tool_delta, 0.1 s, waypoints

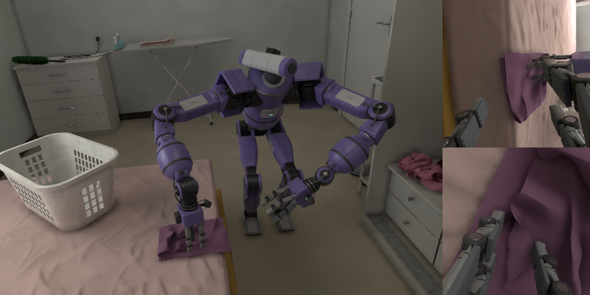R -171 901 1040, 0 100 0, -39 0 92, 40. L 144 810 1073, -85 46 -24, -42 -88 -21, 70. Camera 1375, -3 43 90, 100 7 0

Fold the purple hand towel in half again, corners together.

R500500501500500500474 L500500501
